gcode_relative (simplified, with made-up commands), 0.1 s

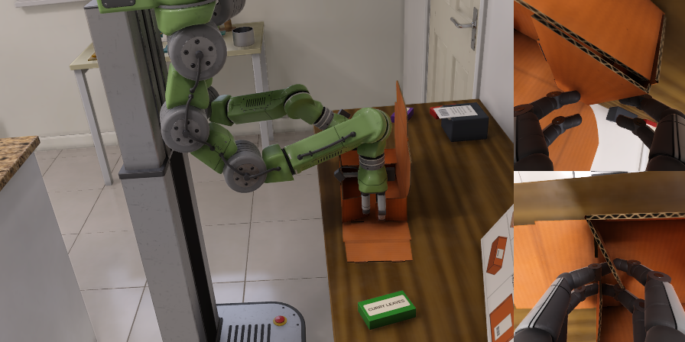R 432 -104 19, 1 2 -100, 5 100 2, 0, tips 18 13 135, 18 26 144, -18 6 136, -18 -7 137. L 452 134 84, 77 1 -64, -30 89 -34, 48, tips 18 32 131, 18 -32 131, -18 -32 131, -18 32 131. Base. Camera 296 -1318 849, -10 87 -49, 99 6 -11

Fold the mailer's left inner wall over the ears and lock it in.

T1 G91 G1 X0.6 Y-0.4 Z-0.4
T2 G91 G1 X0.4 Y-2.6 Z-1.8 A2.8 B0.1 C-2.4 S47.5
